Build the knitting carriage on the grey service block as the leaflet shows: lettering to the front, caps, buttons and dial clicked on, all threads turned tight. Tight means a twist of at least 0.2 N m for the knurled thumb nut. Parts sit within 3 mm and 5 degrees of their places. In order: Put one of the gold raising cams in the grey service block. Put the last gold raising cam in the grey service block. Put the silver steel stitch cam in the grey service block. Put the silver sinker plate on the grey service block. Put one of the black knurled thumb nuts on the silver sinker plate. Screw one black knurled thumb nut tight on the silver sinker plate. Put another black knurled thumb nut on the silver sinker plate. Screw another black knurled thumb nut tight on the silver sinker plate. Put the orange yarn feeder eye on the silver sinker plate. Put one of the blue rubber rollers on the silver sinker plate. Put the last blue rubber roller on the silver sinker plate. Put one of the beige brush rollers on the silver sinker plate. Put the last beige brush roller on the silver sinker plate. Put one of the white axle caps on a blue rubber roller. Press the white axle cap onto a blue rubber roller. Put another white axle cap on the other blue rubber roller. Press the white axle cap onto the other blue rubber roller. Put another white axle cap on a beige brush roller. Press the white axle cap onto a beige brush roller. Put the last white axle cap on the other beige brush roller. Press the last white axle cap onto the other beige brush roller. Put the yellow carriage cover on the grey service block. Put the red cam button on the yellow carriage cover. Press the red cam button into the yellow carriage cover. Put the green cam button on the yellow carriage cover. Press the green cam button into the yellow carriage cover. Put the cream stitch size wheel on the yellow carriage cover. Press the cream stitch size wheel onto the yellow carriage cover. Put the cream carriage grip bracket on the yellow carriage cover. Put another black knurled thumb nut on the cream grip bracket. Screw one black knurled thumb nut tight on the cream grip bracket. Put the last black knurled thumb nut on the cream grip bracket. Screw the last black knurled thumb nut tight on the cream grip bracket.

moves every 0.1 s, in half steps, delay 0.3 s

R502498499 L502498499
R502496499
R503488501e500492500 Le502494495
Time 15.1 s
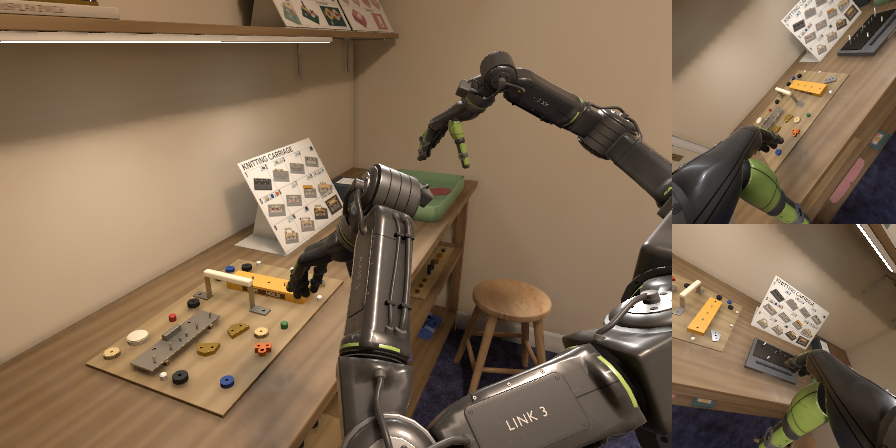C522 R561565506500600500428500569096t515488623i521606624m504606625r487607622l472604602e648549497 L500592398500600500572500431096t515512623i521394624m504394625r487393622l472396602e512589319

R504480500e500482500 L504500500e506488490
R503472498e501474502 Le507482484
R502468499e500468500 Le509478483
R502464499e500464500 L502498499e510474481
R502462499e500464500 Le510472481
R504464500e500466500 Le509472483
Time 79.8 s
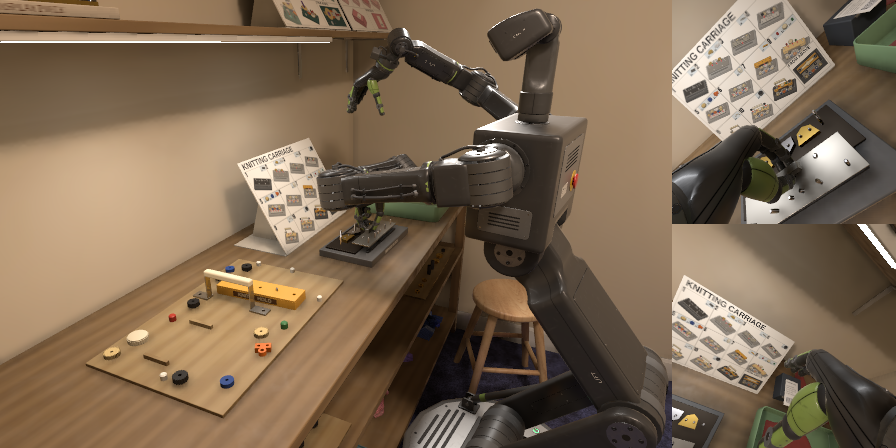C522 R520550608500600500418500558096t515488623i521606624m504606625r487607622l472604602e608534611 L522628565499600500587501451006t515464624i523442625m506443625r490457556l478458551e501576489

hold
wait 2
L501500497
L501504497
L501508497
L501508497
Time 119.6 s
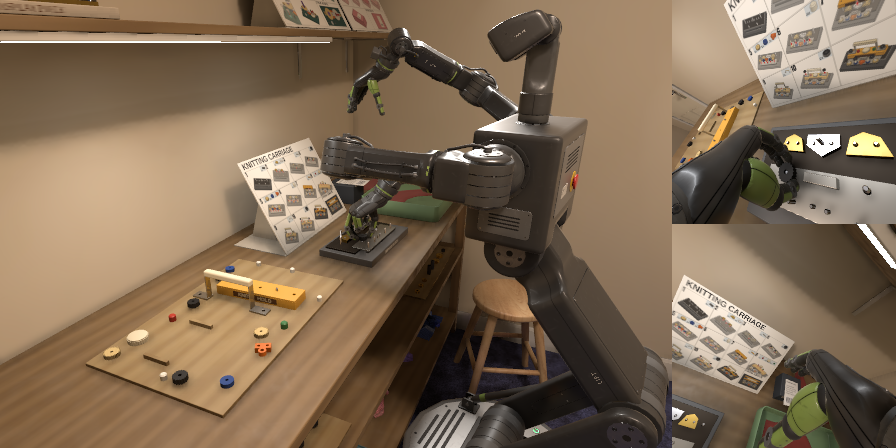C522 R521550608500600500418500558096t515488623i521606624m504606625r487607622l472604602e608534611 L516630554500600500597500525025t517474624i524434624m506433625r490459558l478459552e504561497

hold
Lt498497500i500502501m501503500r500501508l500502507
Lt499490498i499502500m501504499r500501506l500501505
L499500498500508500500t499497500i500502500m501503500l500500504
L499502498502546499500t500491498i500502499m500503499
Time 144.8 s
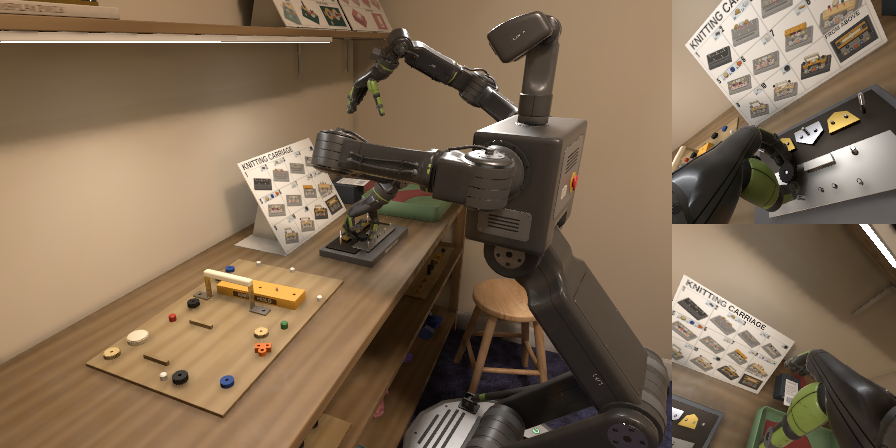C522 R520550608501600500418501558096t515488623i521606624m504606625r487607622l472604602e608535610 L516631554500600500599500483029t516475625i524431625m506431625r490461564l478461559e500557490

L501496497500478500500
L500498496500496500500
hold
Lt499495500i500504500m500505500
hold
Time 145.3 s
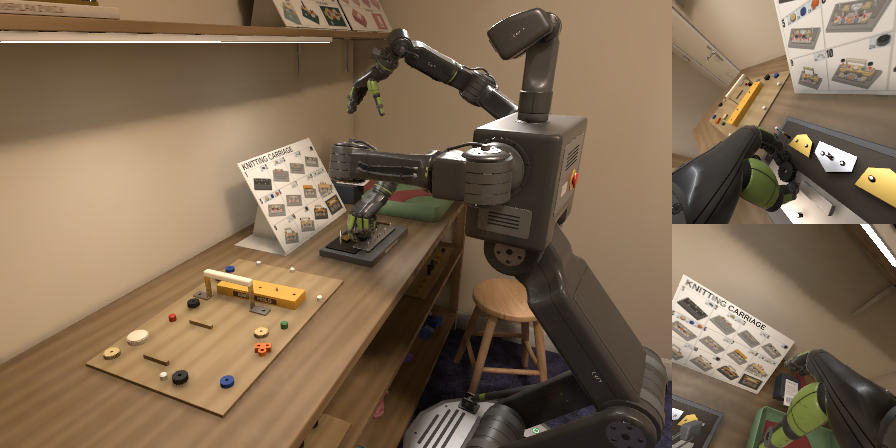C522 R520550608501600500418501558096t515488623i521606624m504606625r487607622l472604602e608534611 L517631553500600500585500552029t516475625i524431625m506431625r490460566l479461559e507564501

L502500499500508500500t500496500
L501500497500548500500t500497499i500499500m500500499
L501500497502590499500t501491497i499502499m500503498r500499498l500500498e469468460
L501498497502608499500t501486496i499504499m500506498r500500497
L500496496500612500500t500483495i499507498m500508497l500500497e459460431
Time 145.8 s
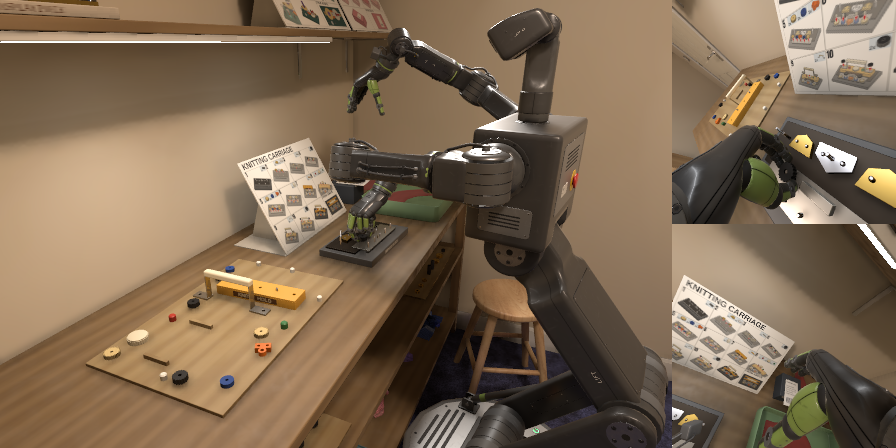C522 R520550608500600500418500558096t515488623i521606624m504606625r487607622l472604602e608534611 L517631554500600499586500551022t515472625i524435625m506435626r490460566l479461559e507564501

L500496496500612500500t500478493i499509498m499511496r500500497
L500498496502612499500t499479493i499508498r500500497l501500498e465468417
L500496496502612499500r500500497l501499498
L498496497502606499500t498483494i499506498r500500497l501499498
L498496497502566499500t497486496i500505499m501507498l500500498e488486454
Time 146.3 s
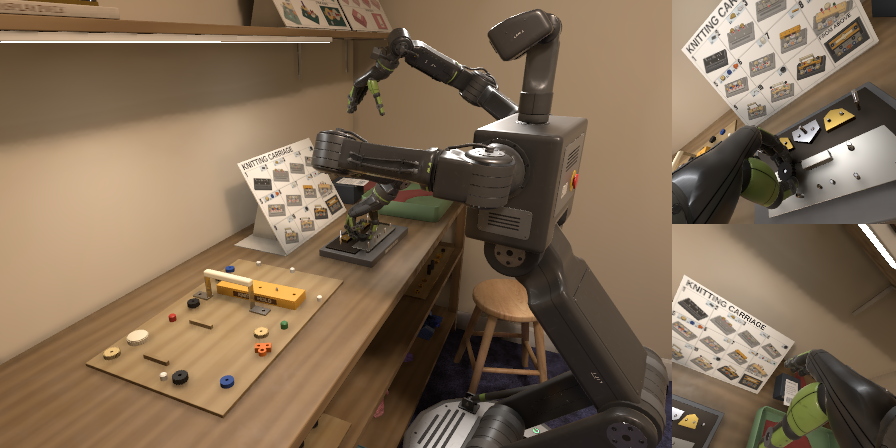C522 R521550608500600500418500558096t515488623i521606624m504606625r487607622l472604602e608534611 L517631554500600499591500459019t517469624i523436624m506435625r490460563l479461556e498555486

L497496499502524499500t496488496i500504499m501506498r500499497l500500498
Lt496490497l500500498
Lt496491497i499503499m500505498
Lt498493498i500501500m500504499
Lt500497500m500501500
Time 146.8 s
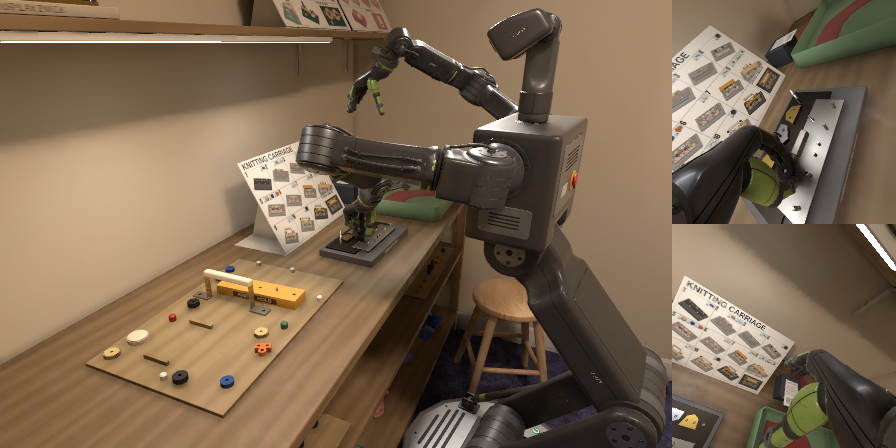C522 R520549607500600500418500558096t515488623i521606624m504606625r487607622l472604602e608534611 L517631554500600499542499409019t517470624i524436625m506435625r491460559l479460553e493550471

Lt501500500i500499500m500499500r500500501l500500501
Lt500502500i500497500m500497500
Lt500503500i500496500m500496500
L501498497m500497500
Li500499500
Lr500500501l500500501
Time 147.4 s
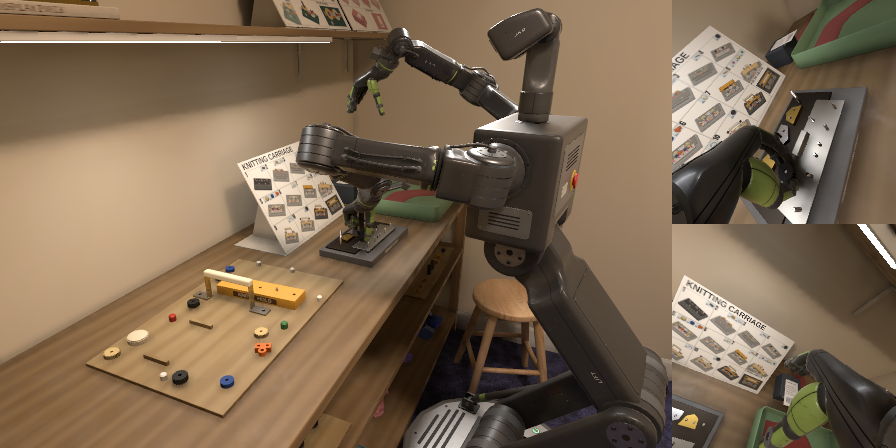C522 R520550608500600500418500558096t515488623i521606624m504606625r487607622l472604602e608534611 L516631554500600500542500409025t516473625i524434625m506432625r491459558l479460553e493550471

L501498497500492500500t499501500i500499500r500500502l500501503
L501496497500454500500l500501504e507510528
L502496499500412500500r499499504l500501504
L503496501501392502500r499500504l500500504e529524585
L503498501499388503500l500500502
L500496500498386501500r500500502l501500501e540528588
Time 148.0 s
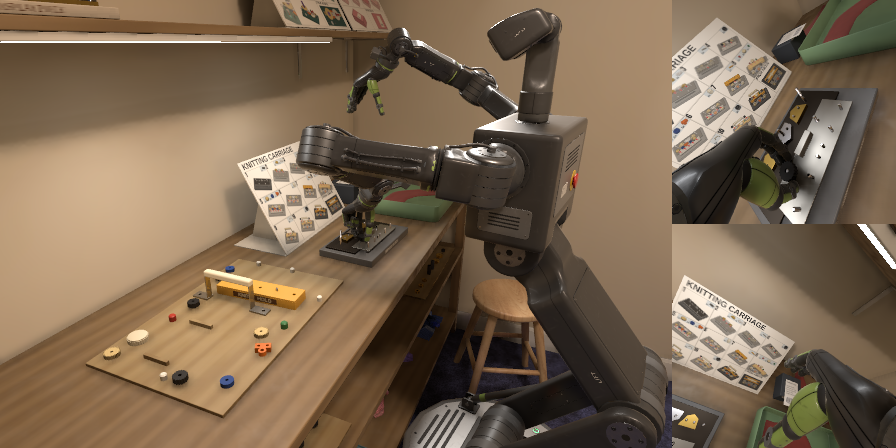C522 R520550607500600500418500558096t515488623i521606624m504606625r487607622l472604602e608534611 L516631553500600499555499417028t516475625i524432625m506431625r491459560l478461556e493551473

L499496498498386501500r500500502l501500501
L499498498499388503500
L503502496498396501500e537540555
L503496496498434501500r500501501
L503496496500478500500
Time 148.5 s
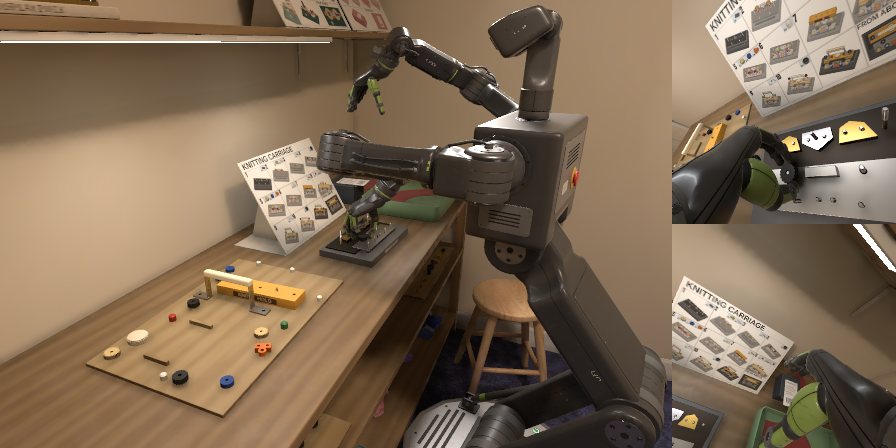C522 R520549608500600500418500558096t515488623i521606624m504606625r487607622l472604602e608533611 L516630554500600500600500505029t515475625i524431625m506431625r490459564l479461559e502558494

hold
hold
hold
hold
L500498500
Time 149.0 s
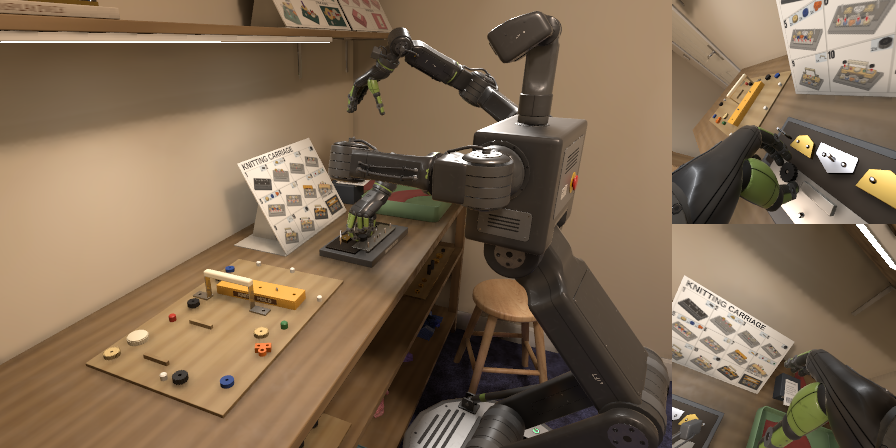C522 R521549608500600500418500558096t515488623i521606624m504606625r487607622l472604602e608534610 L517630553500600500585500552029t515475625i524431625m506431625r490460566l479461560e507564501

hold
hold
hold
L501502497t500496500i500504501m500505500
L501502497500508500500
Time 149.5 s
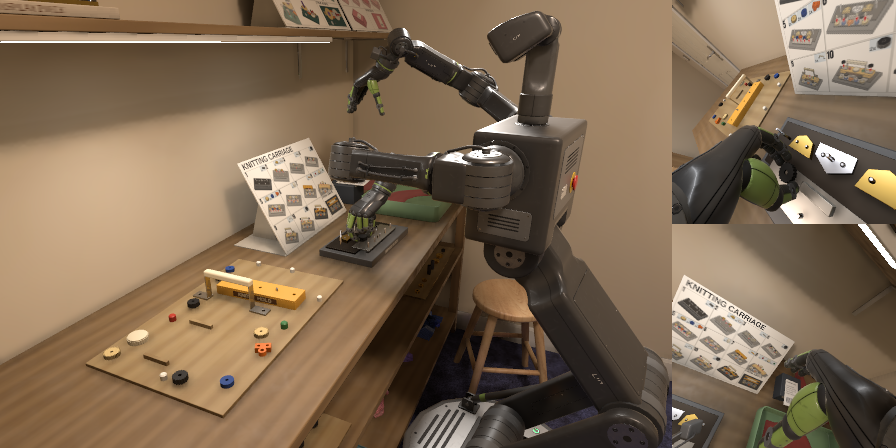C522 R520550608500600500418500558096t515488623i521606624m504606625r487607622l472604602e608534610 L516630554500600500585500552029t515475625i524431625m506431625r490460566l479461560e507564501

L502502499500546500500t500499500i500501500m500502500
L501498497500588500500t500492498i499503499m500503499r500500499l500500499e473466464
L501498497500608500500t500485496i499505498m500506497r500500497l500500497
L503498496502612499500t501483495i499507498m499508497l501500497
L502498495502612499500t500484495r500500497e462468423
L500496496502612499500r500500497l501499497
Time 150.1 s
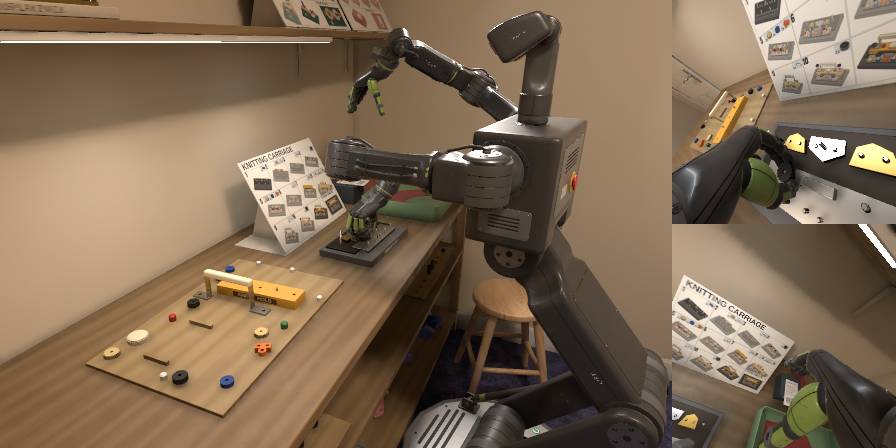C522 R520550608500600500418500558096t515488623i521606624m504606625r487607622l472604602e608534610 L516631554500600500598500521023t516472625i524434625m506434625r490460566l479461560e504561497

L498496497502610499500t498487496m500507498e467474413
L498496497502604499500r500500497
L499496498503566501500t497488497r500499497l500500498
Lt496489497i499504499m501506498l500500498
L497496499502502499500t496490497i499503499m501505498r500499497l500500498
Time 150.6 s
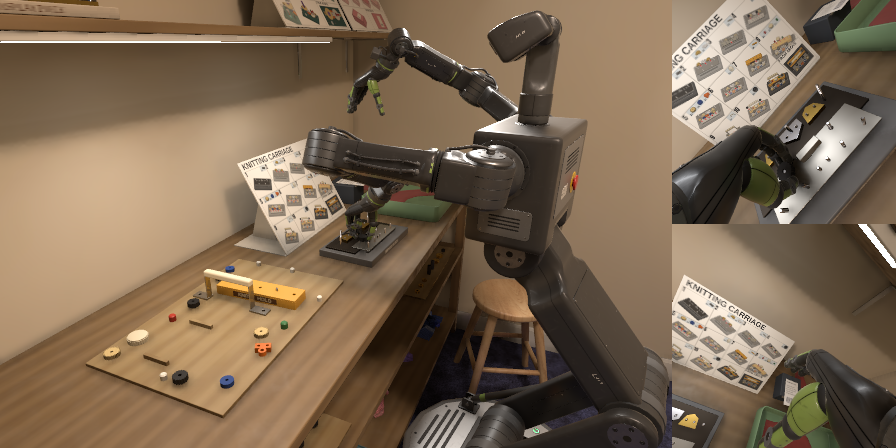C522 R521549608500600500418500558096t515488623i521606624m504606625r487607622l472604602e608534611 L517631554500600499567499426018t518469624i523437625m505435625r490460561l479460555e494552477

Lt496495499i500501500m501502499l500499498
Lr500499499
L497496499500500500500t497496499i500501500
Lt500498500i500501500m500501500l500500501
Lt501500500i500499500m500499500r500501501l500501501
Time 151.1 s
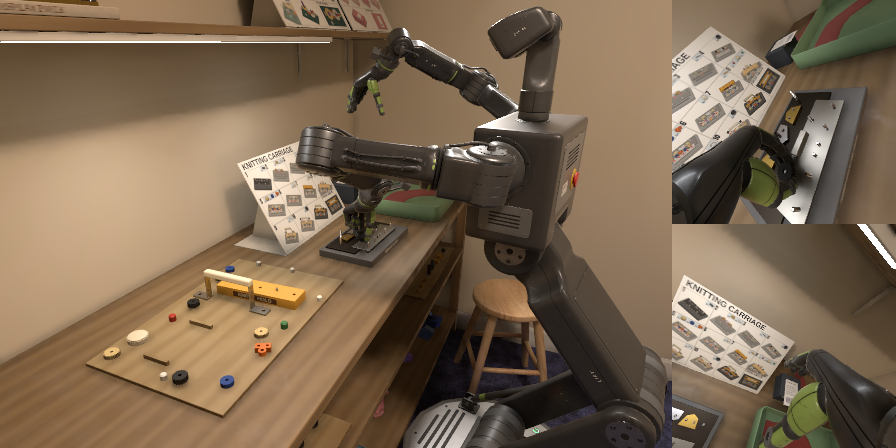C522 R521550608500600500418500558096t515488623i521606624m504606625r487607622l472604602e608533611 L517631554500600500542500409020t516471624i523436625m507435625r490459557l479459552e492551471

L499498498t500502500i500497500m500497500
Lt500503500i499496500m500496500
Lt499502499i500498500m500498500
Lm500499500
Lt499501500i500499500r500500502l500500502
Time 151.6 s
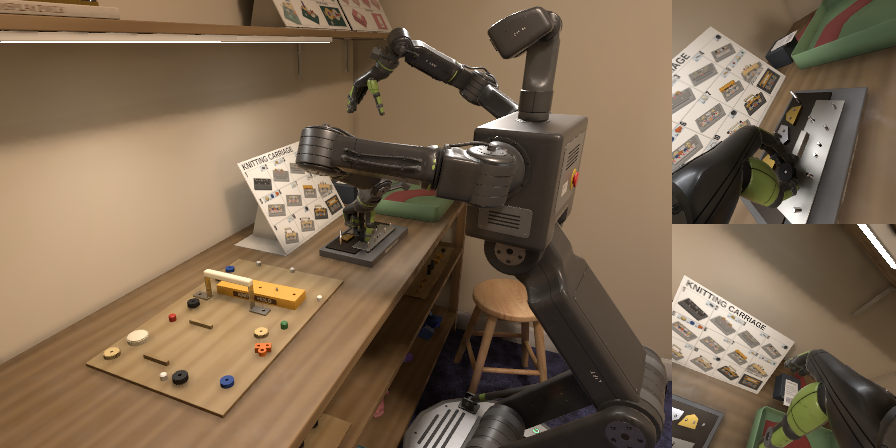C522 R520550608500600500418500558096t515488623i521606624m504606625r487607622l472604602e608533611 L516631554500600500542500409023t518473625i524435625m507433625r490459558l478460553e492551471

L502498499500492500500t499501500r500500504l501502503
L502496499500454500500t499501500i500498500r500501504l501501505e509508532
L502496499500412500500r500502503
L502496499500392500500t499500500r500500502l500499503e527522581
L500496500498388501500t499500500r500500502l500500502
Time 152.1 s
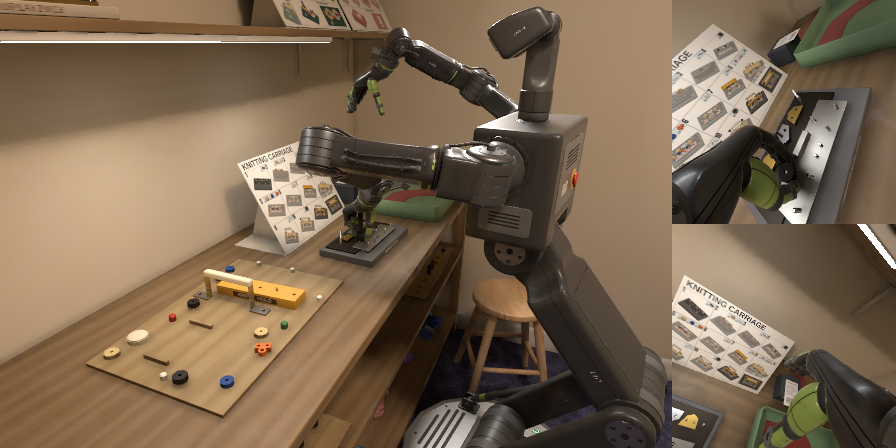C522 R520550607500600500418500558096t515488623i521606624m504606625r487607622l472604602e608533611 L516631554500600500548500413029t516475624i523432625m507431625r491460561l479461555e492551471

L500498500498386501500e543526589
L502498499498386501500r500500502l500500501
L501498497498388501500
L501498497498394501500
L503498496498434501500r499499501
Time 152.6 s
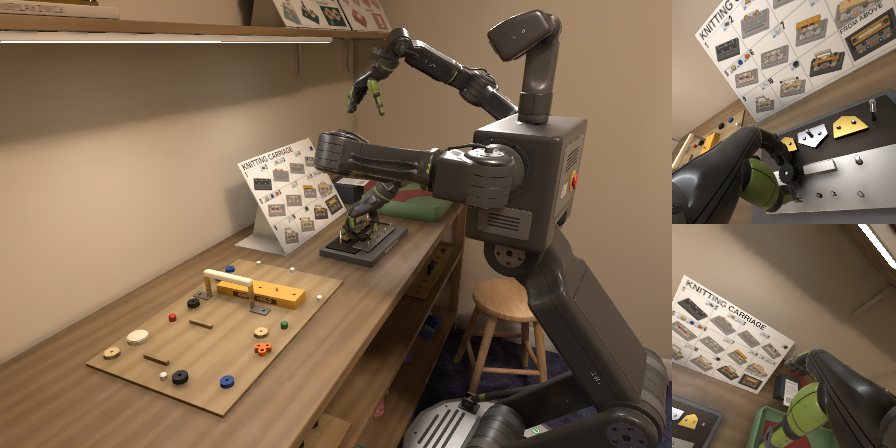C522 R520550608500600500418501558096t515488623i521606624m504606625r487607622l472604602e608534611 L516631554500600500600500494029t515475624i524431625m507431625r491461564l479461559e500557490

L503498496
hold
hold
L501500497t500495500i500504500m499505500
L499502498
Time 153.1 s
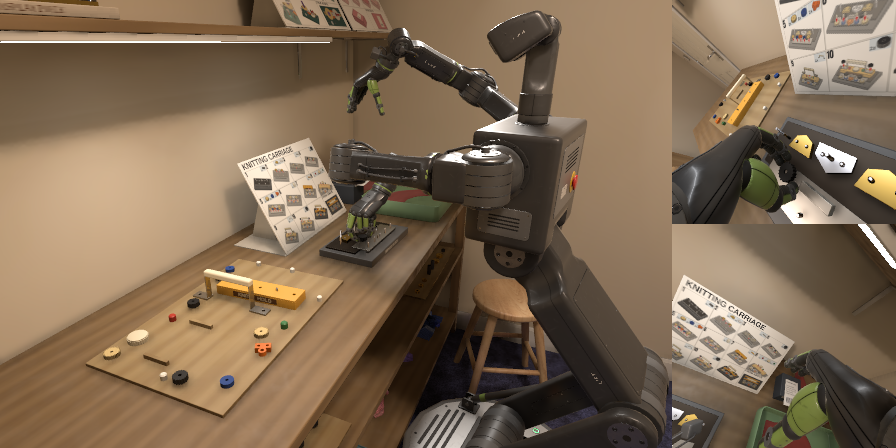C522 R520550608500600500418500558096t515488623i521606624m504606625r487607622l472604602e608534610 L516630554500600500585500552029t515475624i524431625m507431625r490460566l479461560e507565501

Li500504500m500505500
L501498497500506500500t500501500i500504500m500501500e500492500
L501498497500546500500t501492498i500503499m500504498e486474483
L501500497502588499500t502476492i499510497m499512495r500500497l500500498
L503498496502608499500t504463483i498516493m499518491l501500497
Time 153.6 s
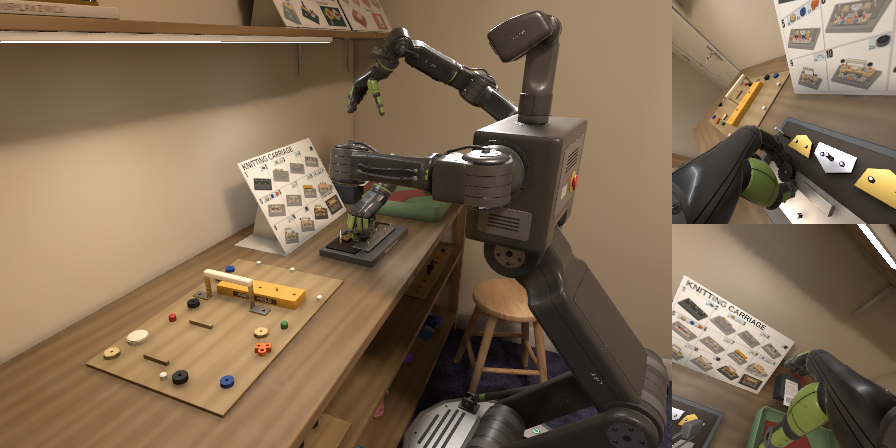C522 R520550608500600500418500558096t515488623i521606624m504606625r487607622l472604602e608534610 L516631554500600500586500551022t515472624i524435625m506435626r490460566l478461560e507565501

L503496496500612500500t503462481i497516493m499519491e461462435
L500498496500612500500t502463483i497516494r500500497l501499497
L500496496502612499500t501465484e464470415
L498496497502612499500t499467485i498515495m501518492r500500497l500500498
L498496497502604499500t498470486i498514495m502516493r500499497l500500498e477478421
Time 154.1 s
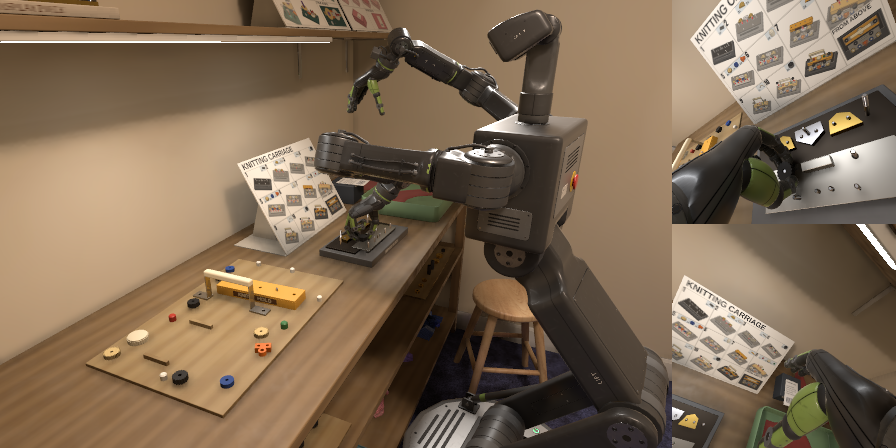C522 R520549608500600500418500558096t515488623i521606624m504606625r487607622l472604602e608534610 L517631554500600499595500469016t518468623i523438624m504436625r490460563l479461557e500557490

L496496497503566501500t497474489i498512496m502514494l500500498
L497496499t496477491i499510497m501513495r500499497l500499498
L497496499502502499500t495479492i499509497m500512495l500499498
Lt495480493i499508498m499511496r500499498
Lt496482494i499506498m500510496l500499498
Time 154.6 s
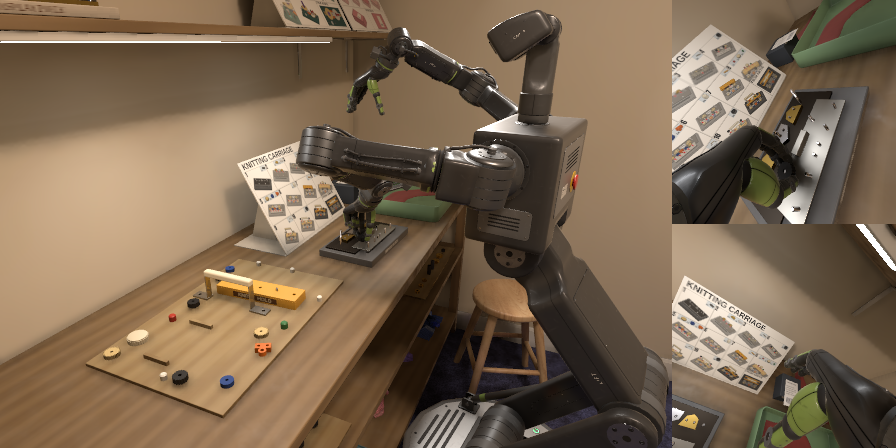C522 R520549607500600500418500558096t515488623i521606624m504606625r487607622l472604602e608534611 L517631554499600500542500409017t518469624i523438625m506436625r490459559l478460553e493551471

Lt498486496i499504499m500508497l500499499
Lt500495499i500501500m500503499l500500501
Lt501501500i500499500m500499500r500501501
Lt501503500i500497500m500497500l500501501
Lt500504500i500495500m500495500
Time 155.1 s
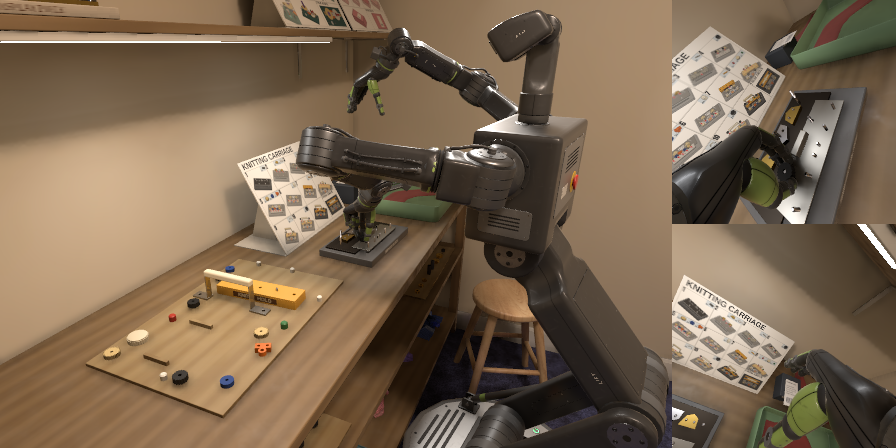C522 R520550608500600500418500558096t515488623i521606624m504606625r487607622l472604602e608534611 L517631554500600500542500409018t515470624i524438625m507435625r490458557l478458551e492551470

hold
Lm500498500
Lt500502500r500500502l501500501
L503498498500494500500t499501500i500499500l501502503
L503496498500460500500r500499505e507506528
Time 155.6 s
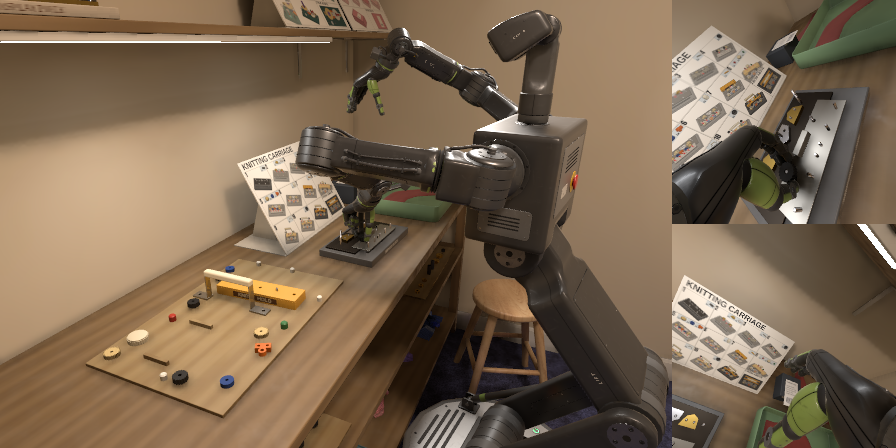C522 R520550608500600500418500558096t515488623i521606624m504606625r487607622l472604602e608534611 L516631554500600500543500410028t516475624i524433625m506430626r490459557l478459552e492551470

L502496499500422500500i499499500r500500504l501501505
L501496502500406500500i499499500e521520571
L500498500498402501500r500500502
L502496499498402501500r500500502l500500502e536522581
L502498499498400501500r500500502
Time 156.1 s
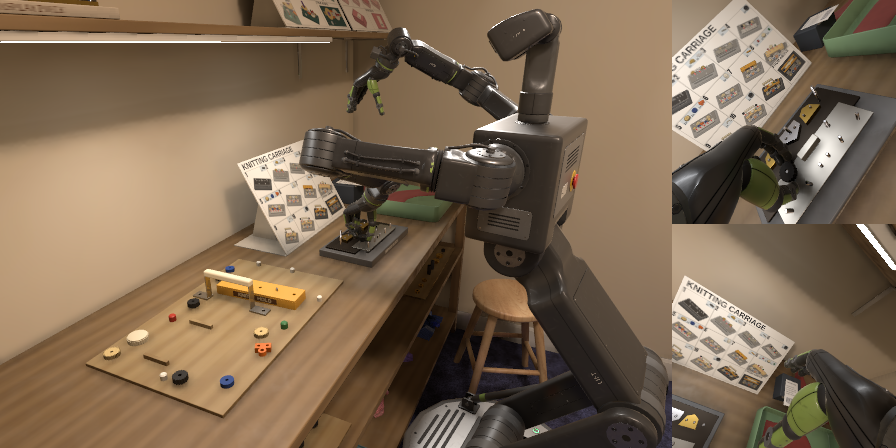C522 R520549607500600500418500558096t515488623i521606624m504606625r487607622l472604602e608534611 L516631554500600500573500432030t515476624i524432625m506430626r490459562l479461557e494552476

L499498498499400503500r500500502
L501498497498408501500e537534557
L503498496498442501500
hold
hold
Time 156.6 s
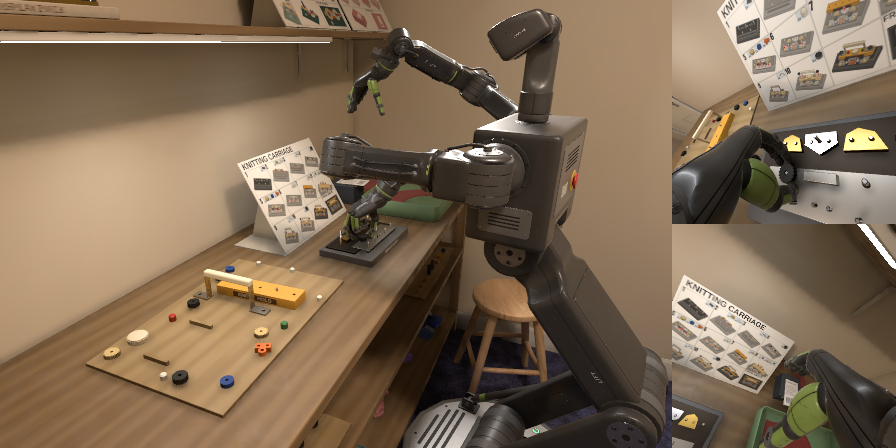C522 R520550608500600500418500558096t515488623i521606624m504606625r487607622l472604602e608534611 L516630554500600500599500517030t515476624i523431625m506430626r490459565l479461559e502560494

hold
hold
L500500500t500495500i500504500m500506500
L500502500
Lt500495500m500506500
Lt500501500i500504500m500501500
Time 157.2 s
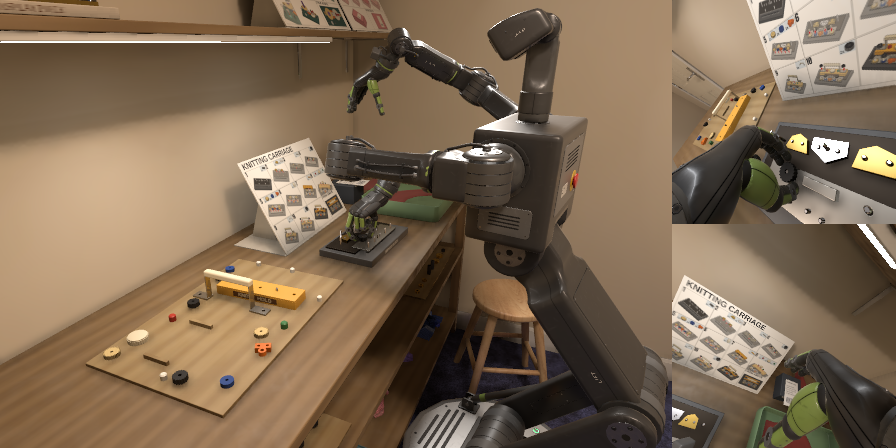C522 R520550607500600500418500558096t515488623i521606624m504606625r487607622l472604602e608534611 L516630553500600500594500533030t515476624i523431625m506430626r490459566l479461559e505562498

Lt500501500
Li500504500
Lt501483495i499505498m499509496r500500499l500500499
L501498497502504499500t503471490i498511496m499515494r500500497l501500497
L503498496502524499500
L500498496500548500500t502471489i498513495m500515493r500500497
L501498497500558500500t500472489r500500497l501500497e483476473
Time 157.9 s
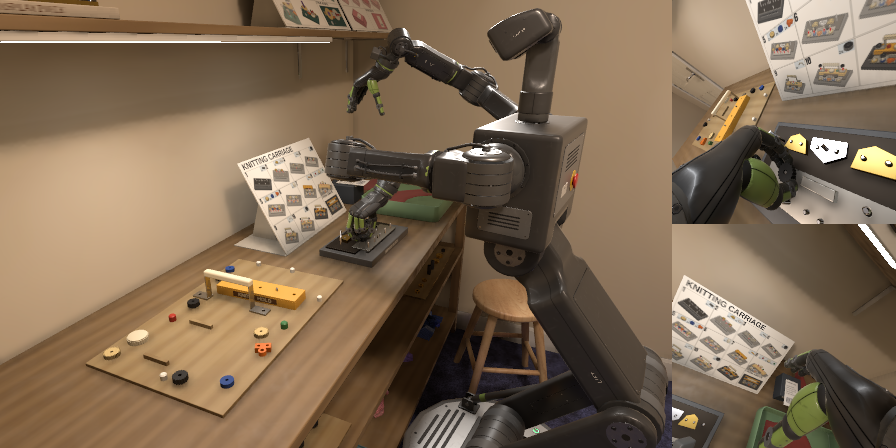C522 R520550608500600500418500558096t515488623i521606624m504606625r487607622l472604602e608534611 L516631554500600500595500532020t516471624i523438625m506436625r490459565l479461559e505562499

L501498497500560500500t500469487i498514495m499516493
L503496496500562500500t500471488i499512496m499515494r500500497
L500498496500562500500t500473489i499511496m499514494r500500497l500500498
L500498496502562499500t500471488i498513495m500516493e480482456
L500498496502560499500t500470487m500517492r499499497l500499498
